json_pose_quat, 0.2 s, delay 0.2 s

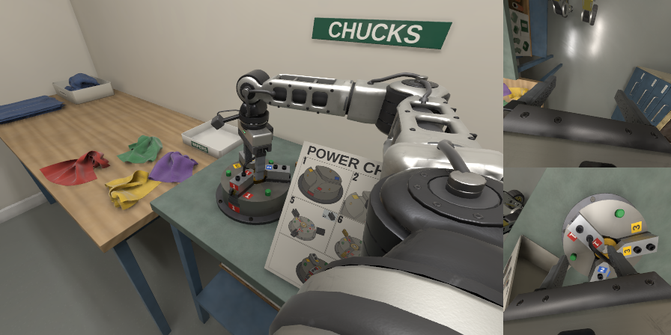R 394 -472 1003, 0 0 -100, 85 -53 0, 72. L 357 188 1307, 0 0 -100, 0 100 0, 110. Base. Head -53 36. Camera 93 -70 1358, 49 -65 -58, -79 -61 0
{"right": {"position": [0.394, -0.472, 1.003], "rotation": [0.001, -0.875, -0.484, 0.000], "gripper": 0.072}, "left": {"position": [0.357, 0.188, 1.307], "rotation": [0.000, 0.001, -1.000, 0.000], "gripper": 0.110}, "base": [0.000, 0.000, 0.000], "head": [-0.919, 0.621]}

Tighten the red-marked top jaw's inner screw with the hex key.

{"right": {"position": [0.344, -0.439, 1.002], "rotation": [0.000, -0.835, -0.551, 0.000]}, "head": [-0.918, 0.620]}
